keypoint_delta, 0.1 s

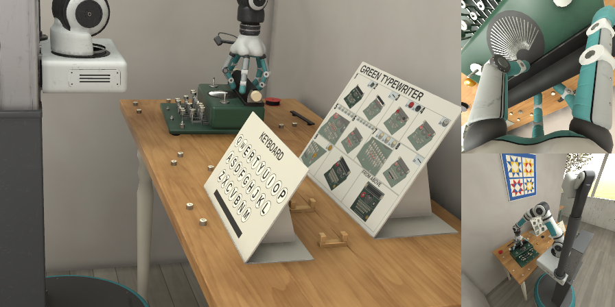R 75 465 1961, 0 100 0, 98 0 20, 59, tips 0 -36 146, 107 -35 135, 22 31 146, -22 30 146, -108 -35 134. Base. Camera 580, 2 33 94, 100 -7 0

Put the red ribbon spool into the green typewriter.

R503472506488500497511500503t500491500i506498494m504506500r496506500l495499496 B500500500
